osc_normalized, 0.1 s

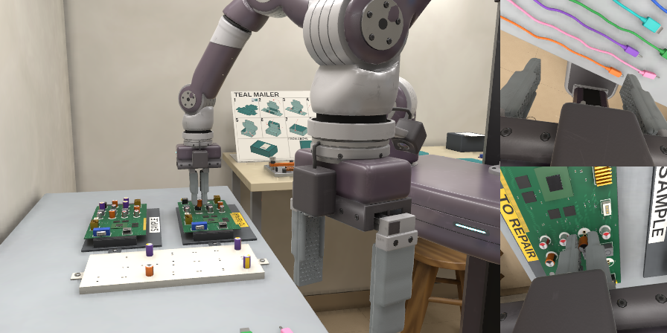R 289 -512 44, 0 0 -100, 96 -29 0, 11. L 429 149 132, 0 0 -100, 0 -100 0, 94. Base. Camera 687 447 319, -47 -86 -19, -88 48 0

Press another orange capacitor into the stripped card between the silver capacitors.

[0.002, -0.002, -0.025, 0.000, 0.000, 0.000, 1.00, 0.000, 0.000, 0.000, 0.000, 0.000, 0.000, -1.00, 0.000, 0.000, 0.000]
